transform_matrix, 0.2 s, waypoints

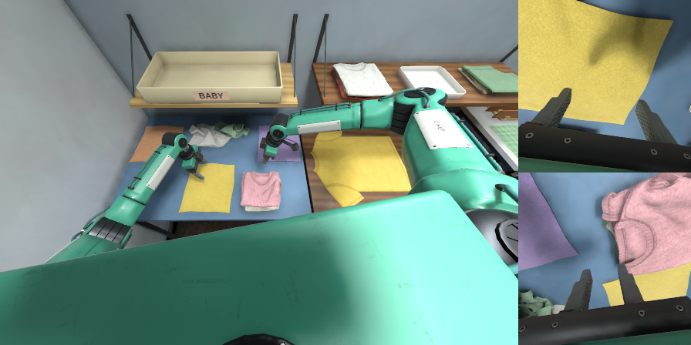R 569 -125 144, 5 24 -97, -95 32 2, 36. L 604 176 83, -4 -24 -97, 98 -18 1, 90. Base. Camera 122 -13 806, 49 -9 -87, -18 -98 0
right matrix: -0.316 -0.947 0.054 0.569 -0.917 0.320 0.236 -0.125 -0.241 0.025 -0.970 0.144; gripper: 0.036
left matrix: 0.176 0.984 -0.038 0.604 0.953 -0.180 -0.244 0.176 -0.247 0.007 -0.969 0.083; gripper: 0.090
base: 0.000 0.000 0.000

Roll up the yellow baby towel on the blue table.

right matrix: -0.282 -0.958 0.055 0.589 -0.926 0.287 0.245 -0.085 -0.250 0.018 -0.968 0.138
left matrix: 0.175 0.984 -0.039 0.623 0.953 -0.180 -0.244 0.189 -0.247 0.005 -0.969 0.082; gripper: 0.085
